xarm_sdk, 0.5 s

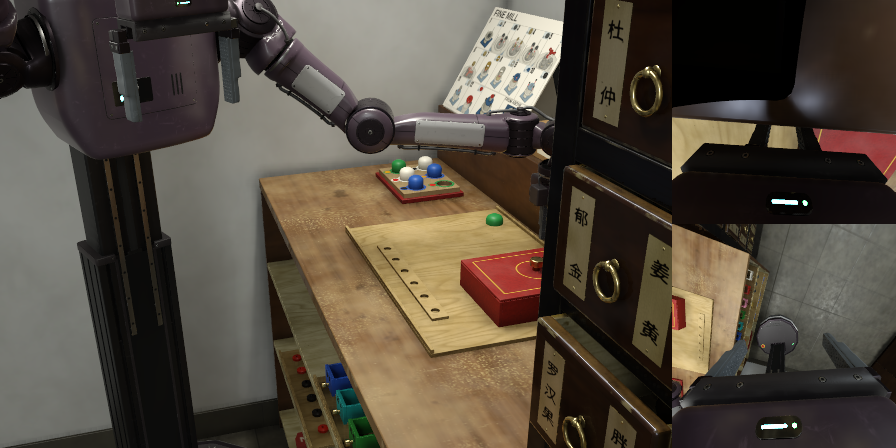R 523 -125 1341, 0 0 -100, 0 -100 0, 110. L 475 653 922, 0 0 -100, 92 -40 0, 34. Base. Camera 1257 -474 1521, -73 56 -39, 61 79 -4
right.set_servo_cartesian([523.0, -124.9, 1341.4, 179.9, 0.1, 0.0])
right.set_gripper_position(850)
left.set_servo_cartesian([474.6, 652.7, 922.5, -179.9, 0.2, 66.3])
left.set_gripper_position(260)
base.move(0.0, 0.0, 0.0)

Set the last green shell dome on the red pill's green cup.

right.set_servo_cartesian([522.8, -125.3, 1341.4, 179.9, 0.1, 0.0])
left.set_servo_cartesian([411.4, 675.5, 939.9, -179.9, 0.3, 66.2])
left.set_gripper_position(369)
base.move(0.1, 0.0, 0.0)
